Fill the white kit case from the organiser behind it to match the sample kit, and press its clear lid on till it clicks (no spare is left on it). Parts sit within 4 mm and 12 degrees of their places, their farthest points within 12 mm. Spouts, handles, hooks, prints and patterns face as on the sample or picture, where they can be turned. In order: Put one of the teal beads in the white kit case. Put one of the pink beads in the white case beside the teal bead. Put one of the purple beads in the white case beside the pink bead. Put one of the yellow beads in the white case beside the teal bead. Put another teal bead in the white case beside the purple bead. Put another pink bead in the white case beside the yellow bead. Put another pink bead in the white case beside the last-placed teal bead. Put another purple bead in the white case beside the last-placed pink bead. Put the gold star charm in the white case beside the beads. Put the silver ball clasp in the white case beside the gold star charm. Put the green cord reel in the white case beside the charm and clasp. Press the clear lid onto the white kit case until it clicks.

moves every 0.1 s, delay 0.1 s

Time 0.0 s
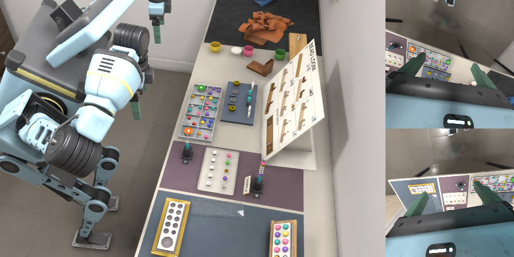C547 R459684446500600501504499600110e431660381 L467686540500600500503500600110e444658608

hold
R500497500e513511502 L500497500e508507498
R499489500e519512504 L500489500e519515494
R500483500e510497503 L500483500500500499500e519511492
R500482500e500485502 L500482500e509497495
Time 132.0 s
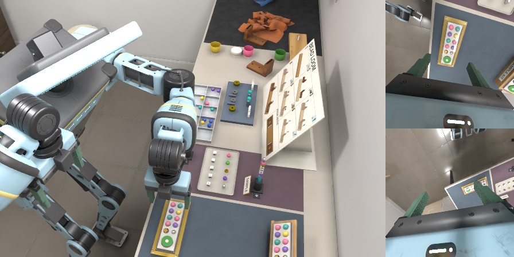C547 R424675370501600501541499591110e381658318 L483724388500600501598500482088e486684463

hold
hold
hold
hold
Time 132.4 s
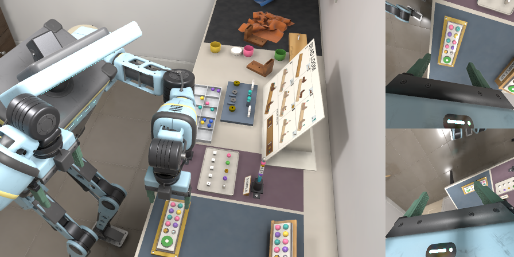C547 R424675370501600501541499591110e381658318 L483724388500600501598500482088e486684463

done
